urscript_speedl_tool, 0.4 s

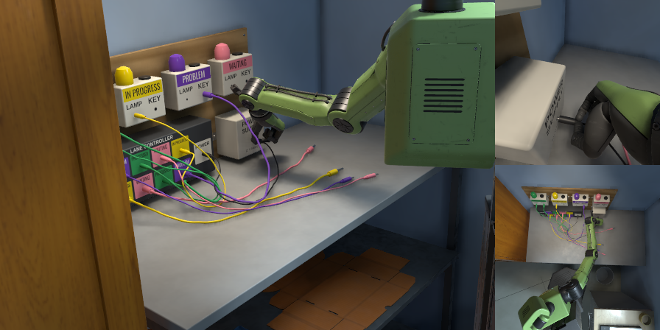R 7 582 1680, -32 92 24, 78 11 61, 0, tips 16 37 106, 19 54 108, 7 45 63, -10 42 56. Base. Camera 1455, -2 36 93, 100 6 0

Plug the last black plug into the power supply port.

speedl(in_tool([0.004, -0.004, -0.007, 0.01, 0.02, -0.01]), a=5)
rq_move(255)
set_thumb([0.000, 0.000, 0.000])
set_index([0.000, 0.000, 0.000])
set_middle([0.000, 0.000, 0.000])
set_ring([0.000, 0.000, 0.000])
set_base([0.000, 0.000, 0.000])
